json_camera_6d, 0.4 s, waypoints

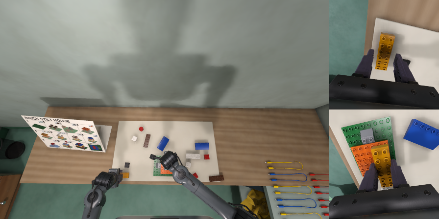R 21 321 809, 0 38 93, 2 -93 38, 31. L -285 418 812, 0 37 93, -2 -93 37, 46. Base. Head 0 68. Camera 1766, 0 -37 -93
{"right": {"position": [0.021, 0.321, 0.809], "rotation": [-1.000, -0.020, 0.010, 0.022, -0.925, 0.379], "gripper": 0.031}, "left": {"position": [-0.285, 0.418, 0.812], "rotation": [-1.000, 0.015, -0.008, -0.017, -0.928, 0.372], "gripper": 0.046}, "base": [0.000, 0.000, 0.000], "head": [-0.001, 1.187]}

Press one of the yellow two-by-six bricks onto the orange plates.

{"right": {"position": [0.020, 0.322, 0.812], "rotation": [-1.000, -0.019, 0.007, 0.021, -0.926, 0.378], "gripper": 0.000}, "left": {"position": [-0.284, 0.418, 0.812], "rotation": [-1.000, 0.015, -0.008, -0.017, -0.928, 0.372], "gripper": 0.046}, "base": [0.000, 0.000, 0.000], "head": [0.000, 1.187]}
